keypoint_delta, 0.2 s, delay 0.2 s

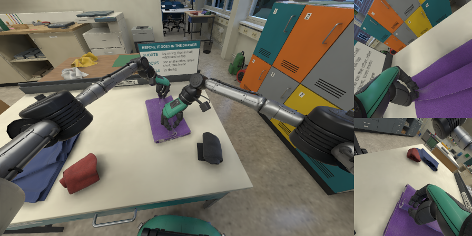R -26 407 330, -2 100 -1, -97 -2 -25, 6, tips 14 39 122, 22 60 125, 4 61 125, -14 64 124, -30 63 112. L -87 406 556, -12 99 8, -88 -7 -47, 0, tips 16 -35 125, 22 -49 125, 8 -50 125, -13 -47 122, -28 -49 110. Base. Head 6 36. Camera 1232, -1 73 68, 100 2 0

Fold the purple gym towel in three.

R493499498559497518461503491t501471502i500522500m501521500r502519498l502521498 L500500500t505461480i497521490m498511494r500500500l500500500 B500500500 E499500
